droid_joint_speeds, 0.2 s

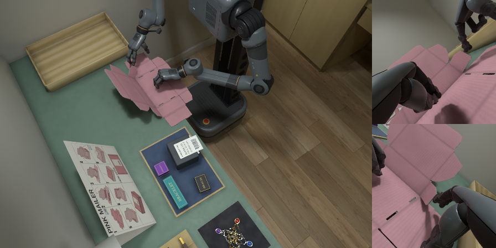R joints -9 70 -40 136 4 -46 65, 411 -190 837, 6 12 -99, 98 20 9, 96, tips 17 -13 122, 29 105 124, 6 107 125, -13 40 66. L joints -5 37 -60 111 -67 -40 88, 419 2 821, 58 -18 -80, -73 32 -60, 0, tips 14 -47 121, 24 -51 125, 6 -53 126, -13 -49 120. Torso joints 666. Base. Camera 778 800 2063, -25 -37 -90, -82 57 -1

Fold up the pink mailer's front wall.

[-0.41, -0.68, -0.34, 0.12, -1.72, -0.56, 0.32, 0.01, 0.000, 0.000, 0.000, 0.000, 0.000, 0.000, 0.000, 0.000, 0.000, 0.000, 0.000, 0.000, 0.27, 0.49, -0.06, 0.39, 1.21, 0.27, -0.83, 1.00, 0.000, 0.007, 0.003, -0.001, -0.006, 0.004, 0.000, -0.006, 0.002, 0.000, 0.000, 0.000, 0.000, 0.000, 0.000, 0.00]
